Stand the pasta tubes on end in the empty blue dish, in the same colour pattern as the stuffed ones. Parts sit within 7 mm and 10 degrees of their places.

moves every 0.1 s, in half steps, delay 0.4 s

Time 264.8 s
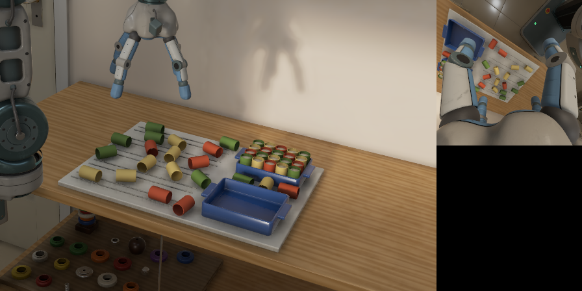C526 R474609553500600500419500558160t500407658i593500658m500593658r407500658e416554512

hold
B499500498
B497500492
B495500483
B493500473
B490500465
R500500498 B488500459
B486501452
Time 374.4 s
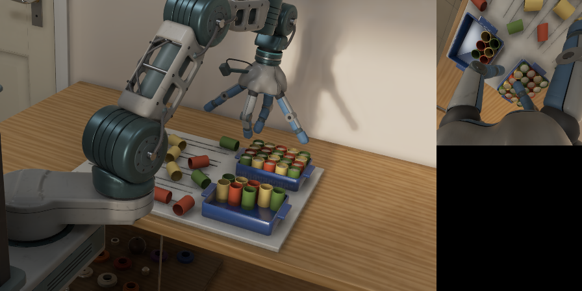C526 R529647588489598486544517588032t500475658i624500638m500525658r376500639e496571538

R411526553480482507500
R411528551482482507500
R409530549482482507500
R408534547482482507500
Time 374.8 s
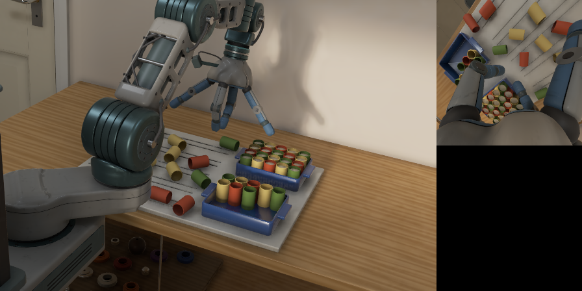C526 R509652600485594471529533590032t500475658i624500638m500525658r376500639e489576555

R412534545482484505500
R420532540484484503500
R430530534486486503500
R443528525488488503500
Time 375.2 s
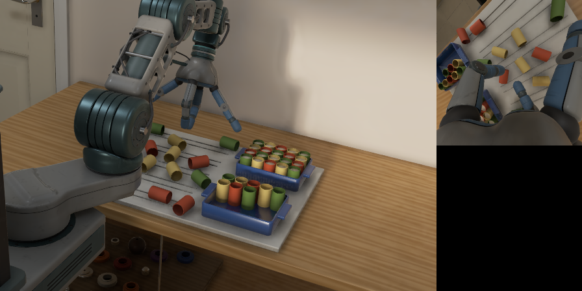C526 R490658610485589456515546587032t500475658i624500638m500525658r376500639e478581573

R457524518492492502500
R472520510496496500500
R484514505
R492508502
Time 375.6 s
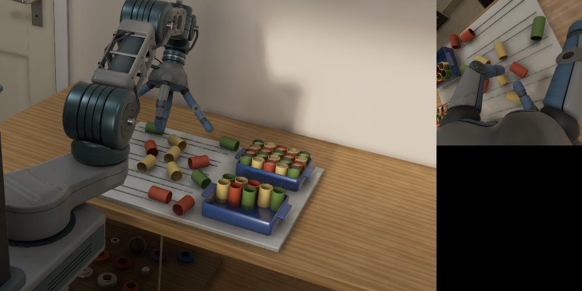C526 R474665618489583445505556583032t500475658i624500638m500525658r376500639e467591586

hold
hold
hold
hold
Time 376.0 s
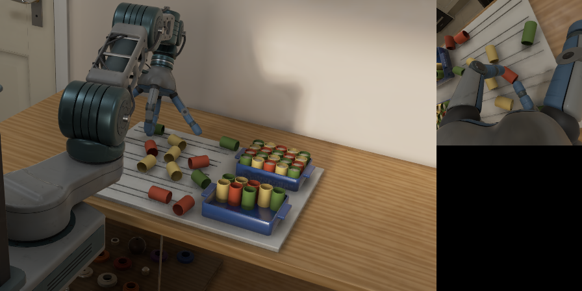C526 R470668619490582443503557582032t500475658i624500638m500525658r376500639e464593589

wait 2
R500512498
R502526496
R502530496
R502526494
R501516490
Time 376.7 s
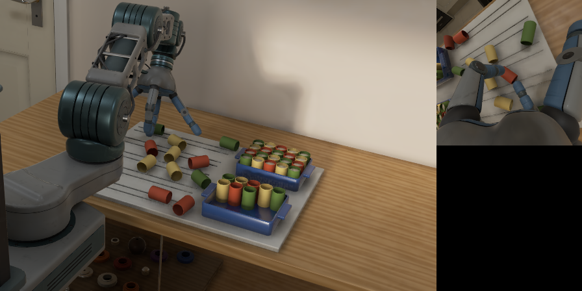C526 R470668619489582443503557582032t500475658i624500638m500525658r376500639e464593589

R503508488
R505502484
R505500484t500505500m500495500
R508498492
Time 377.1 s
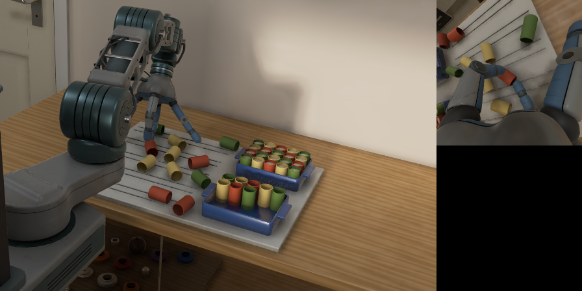C526 R470674618490582443503558582032t500475658i624500638m500525658r376500639e465595588

R510496499t500505500m500495500
R510496501t500505500m500495500
R510496501t500505500m500495500
R510496499t500505500m500495500
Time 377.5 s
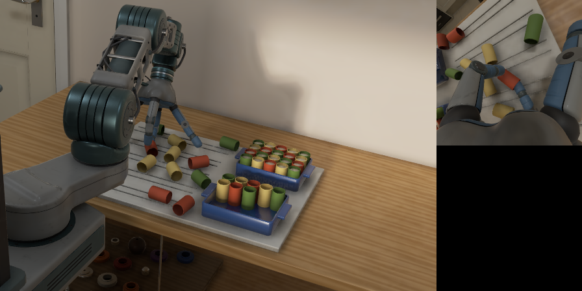C526 R471675615490582443503557582028t500477658i624500638m500524658r376500639e467593586

R510496499t500505500m500494500
R506496500t500505500m500494500
R502496500t500505500m500494500
R500496500t500506500m500494500
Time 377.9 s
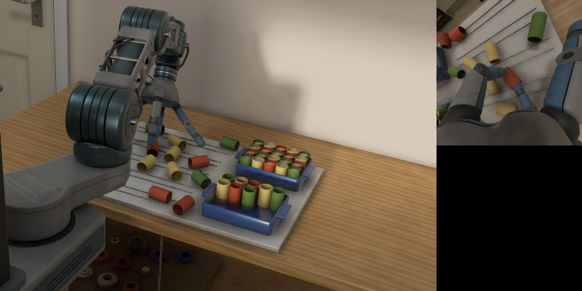C526 R474674615489582443503557582016t500483658i624500638m500518658r376500639e469595586

R500496500t500502499m500498499
R500494500t500502498i497500503m500496497r501500501
R500490500i495500504r502500502
R500482500t500504499i494500505m500495498r503500503
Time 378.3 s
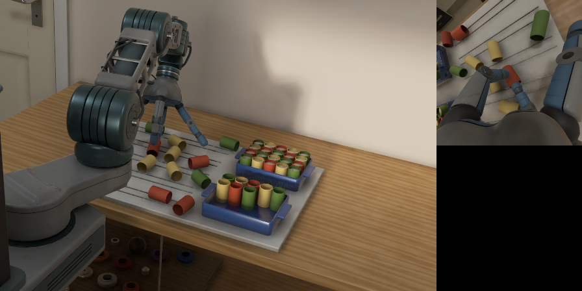C526 R475673615489582443503557582005t500488658i624500638m500512658r376500639e469595585

R502474498
R506466494502500500500i497500503m500497500r502500502
R513460485506502500500
R532462468514502499500i498500502r501500501
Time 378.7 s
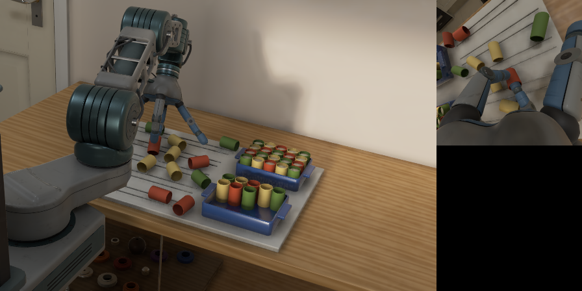C526 R475671615489582443503557582000t500490657i621500641m500509656r377500640e469593585

R549468447520502499500i500500499m500496498
R564472432524502499500i502500498
R570476426524504499500i502500499
R570482424524504499500i499500501
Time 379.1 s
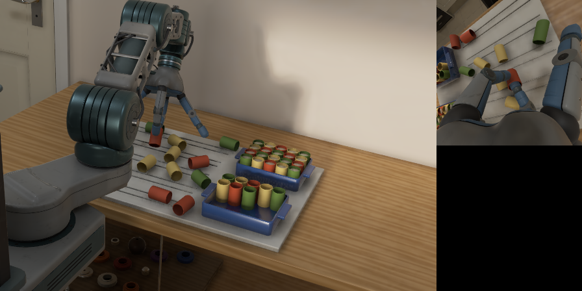C526 R477664613489584446504554584000t500491658i617500644m500509658r380500642e472585578

R572486422524502499500e533482374
R572488422524502497500i499500501e522480381
R572488422524504497500e518472389
R570490422524504497500e514468391
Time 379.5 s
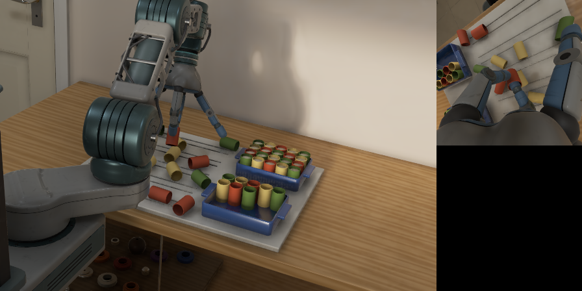C526 R490659599490592462507539592000t500491658i619500643m500509658r380500642e483578553

R572492422524502497500i501500499
R572494422524502497500i502500498
R572494424522504497500
R570496424522504497500
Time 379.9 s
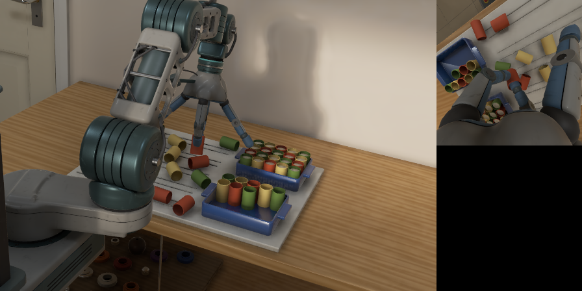C526 R505656583492598480509521597000t500491658i617500644m500509658r380500642e487573528

R568500426522502497500i497500502
R562502430522502497500
R557502439520502497500
R547504449516502497500
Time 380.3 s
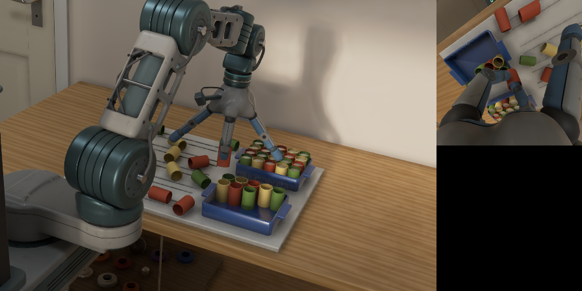C526 R521655566494600497511503599000t500491658i619500643m500509658r380500642e489567508

R538506460512502499500e508506462
R525510473508502500500e507512474
R515510483e505510488
R508506494e502502496
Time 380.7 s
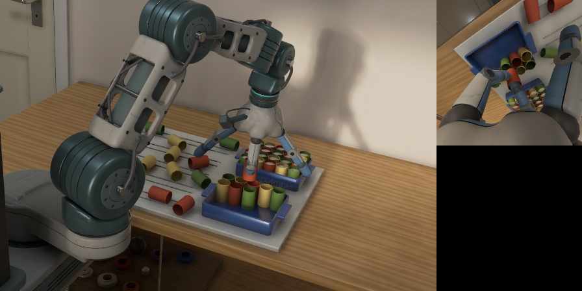C526 R534655553496599513513488598000t500491658i616500644m500509658r380500642e490566495

hold
R500500500
hold
hold
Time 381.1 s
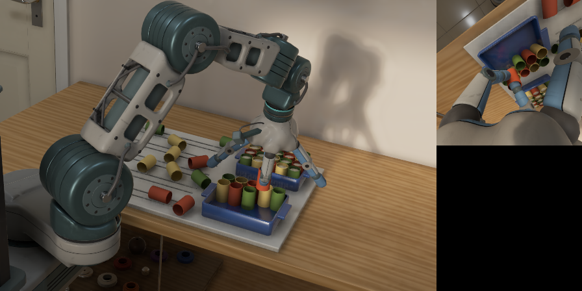C526 R539658547497598518513483598000t500491658i616500645m500509658r380500642e491568491

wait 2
R500510498500500498500
R500520498
R498526500
R498530502
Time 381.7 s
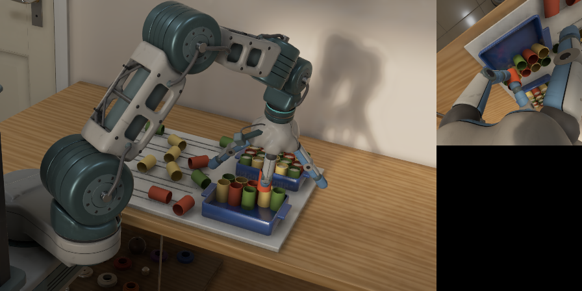C526 R539658547497598518514483598000t500491658i616500645m500509658r380500642e491568491

R498534504502498498500
R498534504504500498500
R496532506506500500500
R498528506506500500500
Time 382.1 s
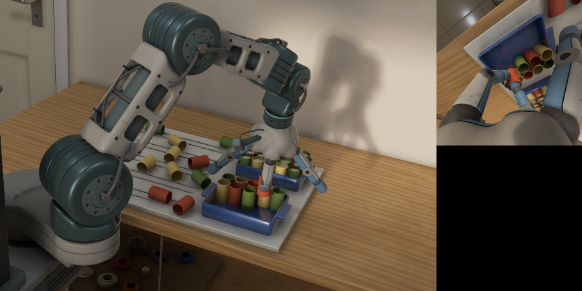C526 R539662547498598518513483598000t500491658i616500645m500509658r380500642e492569492

R500524502506500500500
R498518500t500502499m500498499
R500510498t500501500m500499500
R500502498t500499500m500501500
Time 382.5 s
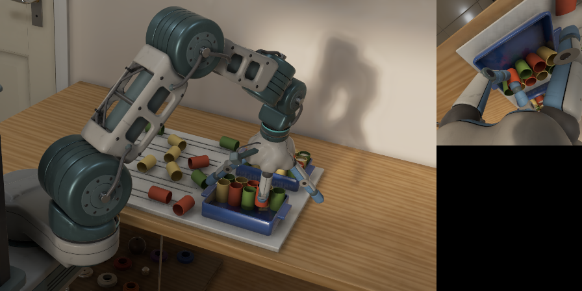C526 R539669549498598521513480597000t500491658i616500645m500509658r380500642e493571493

R500494496504500498500t500497500m500503500
R500492496508500498500t500494500m500505500
R498494498508500500500
Rt500497500i503500498m500503500r499500499
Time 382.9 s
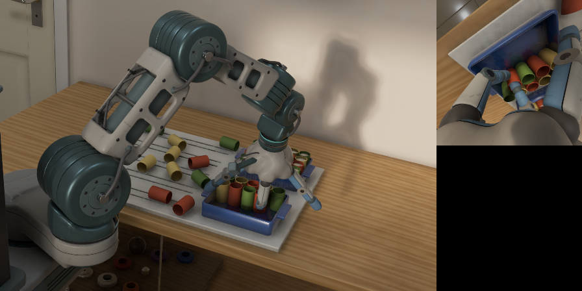C526 R539672549498597523513478597000t500491658i616500645m500510658r380500642e494571493

Ri505500496r497500498
Ri506500495r497500497
R500498500i505500496r497500497
R500488500i504500497
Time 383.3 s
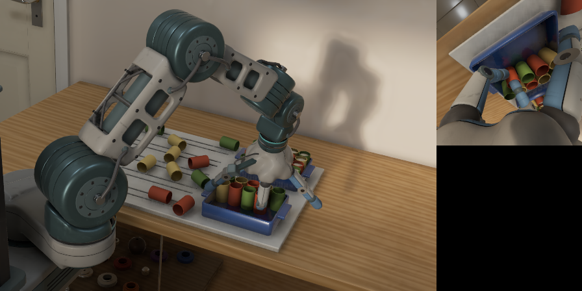C526 R538671548499596527513473596009t500486658i616500645m500514658r380500642e493571491

R502478502
R512470507498500500500r499500499
R523466519496502500500t500495500m500505500
R522464537490504501500t500489500m500511500
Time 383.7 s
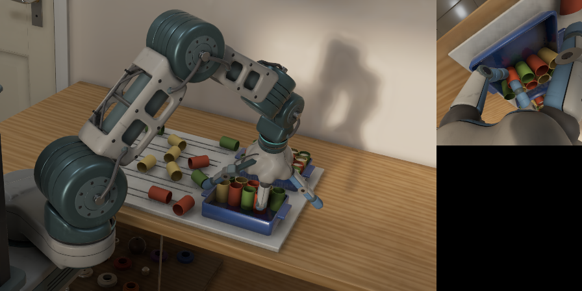C526 R538671548499596527513473596010t500485658i622500640m500515658r377500639e493570490

R513466551482506501500
R486472567474508503500
R458480576470510504500e497514584
R434488576468510504500
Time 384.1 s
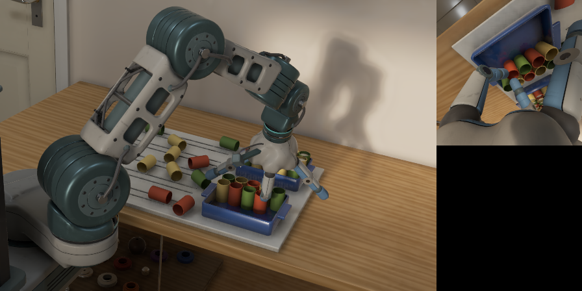C526 R542664551499597525514475596015t500483658i624500638m500517658r376500638e494569493

R420494570466510504500
R416502567468510506500
R413506563470508506500
R411508555470508506500
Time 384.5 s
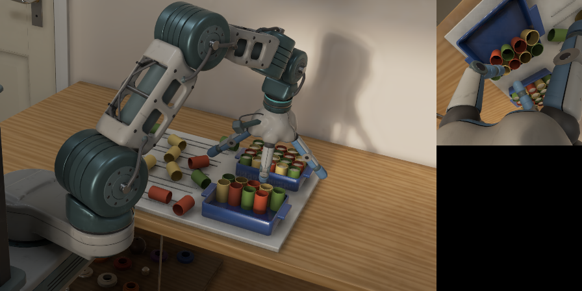C526 R537659565498600506520494598032t500474658i624500638m500525658r376500638e494572510

R409508555472508508500
R409512553472508508500e485532583
R411516549474508507500
R410518547474508507500
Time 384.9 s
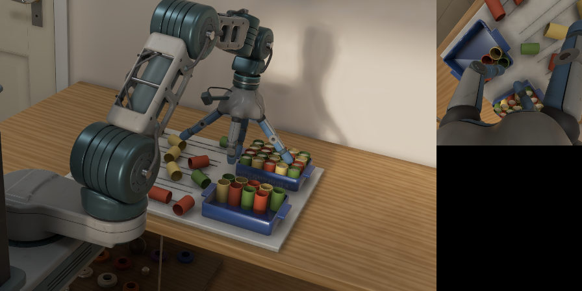C526 R518659578493598484527518595032t500474658i624500638m500526658r376500638e490574530

R412518545474508509500
R416518541478508509500
R422516534480508509500
R437516525484506507500
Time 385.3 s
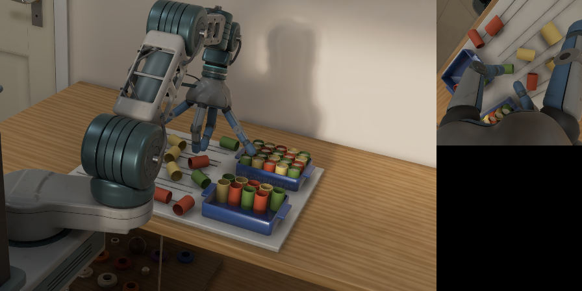C526 R498661588487593465531538587032t500474658i624500638m500526658r376500638e487579549

R449518521486504505500
R467514512
R478512507498502502500
R490508503
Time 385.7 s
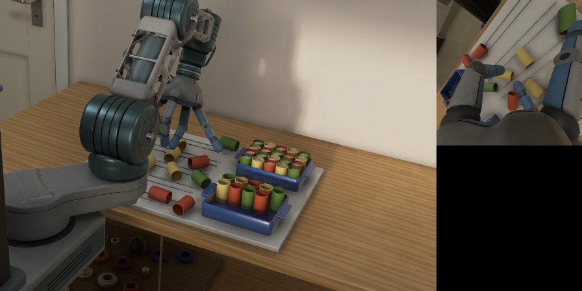C526 R481665596479585451533553578032t500474658i624500638m500526658r376500638e480578568

hold
R500500500
hold
hold
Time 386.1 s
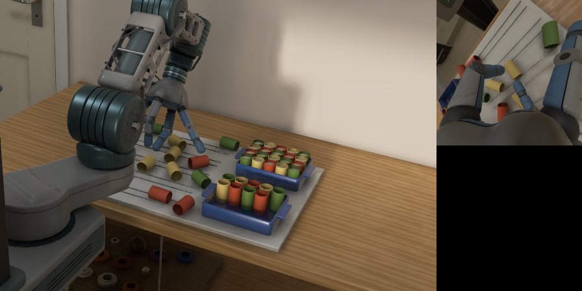C526 R474668599477582447533558575032t500474658i624500638m500526658r376500638e476579573

hold
hold
R500512498
R500526496
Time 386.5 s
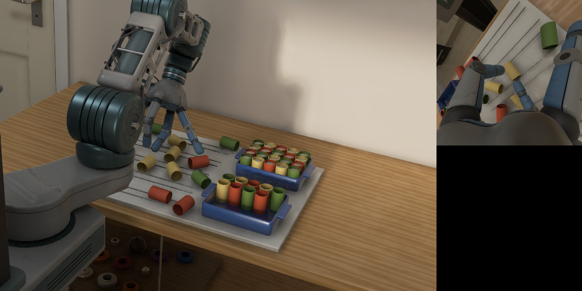C526 R474668599477582448533557575032t500474658i624500638m500526658r376500638e476579573

R500530494
R498526494
R496516492
R495508488
R495502486
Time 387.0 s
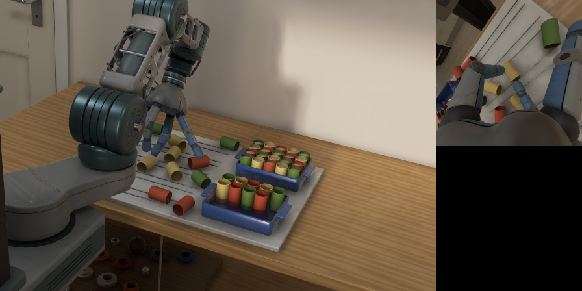C526 R474672598476582448533558575032t500474658i624500638m500526658r376500638e478581573

R495500486t500506500m500494500
R496498492
R498496498t500506500m500494500
R500496500t500506500m500494500
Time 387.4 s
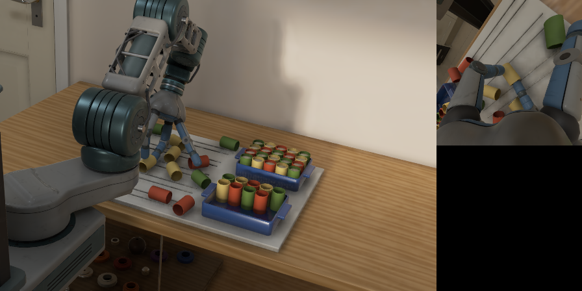C526 R473675596477582448534557575032t500474658i624500638m500526658r376500638e478581572

R500496500t500506500m500494500
R500496500t500506500m500494500
R500496500t500506499m500494499
R500496498t500506499m500494499
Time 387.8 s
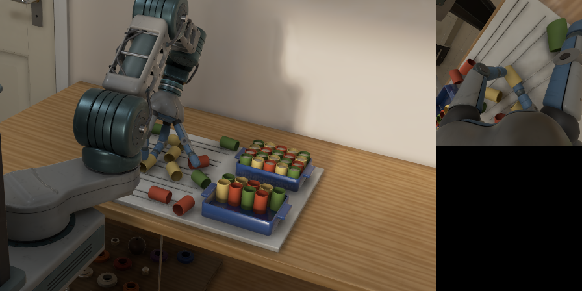C526 R472674595477582448533557575019t500481658i624500638m500519658r376500638e477580571

R500496500t500501500m500496500
R500496500t500502499i499500501m500497498r501500501
R500496500i498500502r502500502
R500492500t500504498i497500503m500496498r503500503
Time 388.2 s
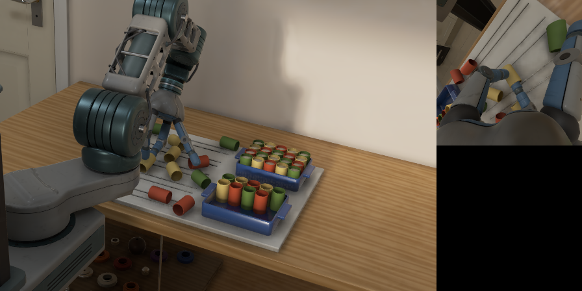C526 R472673594477582448534557575006t500488658i624500638m500513658r376500638e477580571

R500490500t500503499i497500503m500497499r503500503
R500482500
R502472498
R508464494502498498500i499500501m500498499r501500501
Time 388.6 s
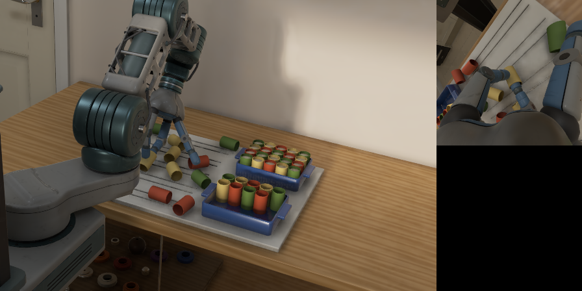C526 R473672595477582448534557575002t500490657i622500640m500511657r378500640e477579571

R519460487506498498500
R542462470514498495500
R564466454522496491500e530474394
R579472442525494489500
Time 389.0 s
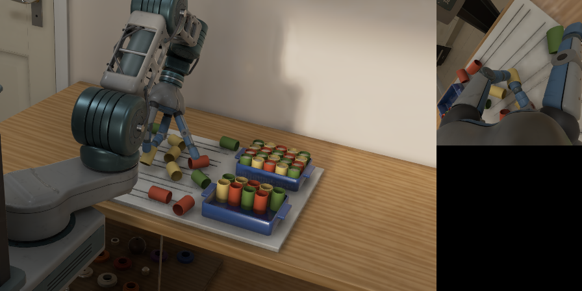C526 R473667594477582448533557575000t500491657i620500642m500510657r380500642e477576569

R585476437526494491500
R585482437526494491500
R587484437526494491500
R589486437525494489500
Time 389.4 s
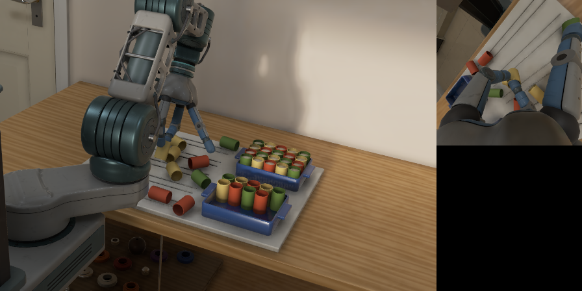C526 R486660586484590460534543583000t500491657i620500642m500510657r380500642e482571548

R591490437525494489500
R589492437524494491500
R589494437524494491500
R589496437526496491500
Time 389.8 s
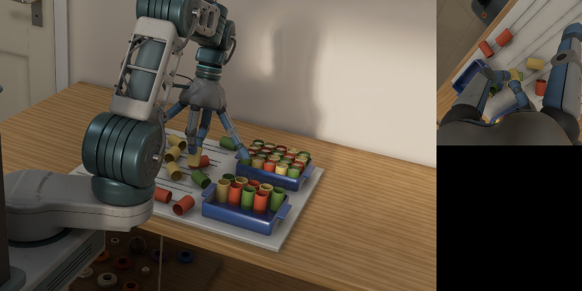C526 R505656572492597478533524591000t500491657i620500642m500510657r380500642e484565526

R587496437526496493500
R581500441524496493500
R573502448522496493500
R562504457518496493500
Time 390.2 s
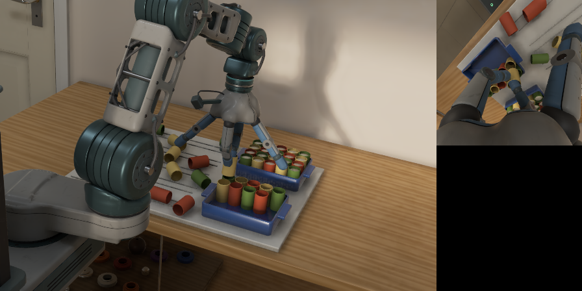C526 R524655559499600496530504595000t500491657i620500642m500510657r380500642e486561508

R548506465514496495500
R533510476510498497500
R521510485e511510485
R510506493
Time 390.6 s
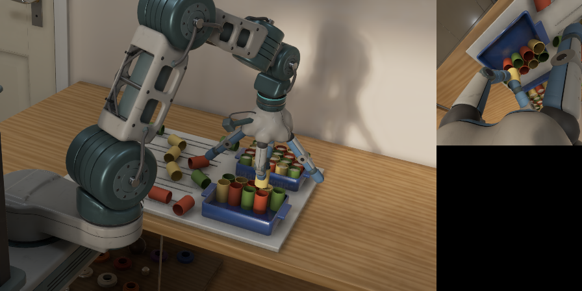C526 R541656548503599512526488596000t500491657i620500642m500510657r380500642e489561497

R502502500
hold
hold
hold
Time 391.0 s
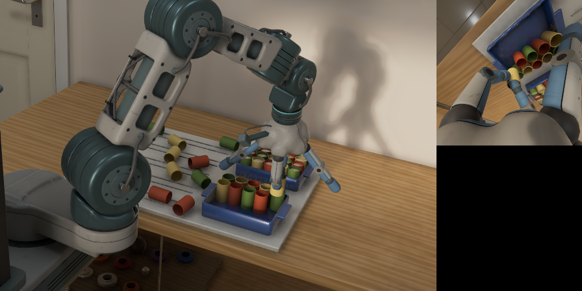C526 R546657544504599516525483595000t500491657i620500642m500510657r380500642e492562494

R500500500
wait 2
R500496500494500500500
R500494502488500501500
R498498504484500499500
R498502502484500499500
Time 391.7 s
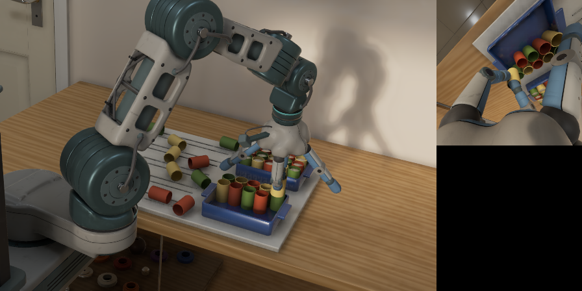C526 R546658545504599516525483595000t500491657i620500642m500510657r380500642e492563494

R500504502
R500508500
R500512500
R498514502m500497499
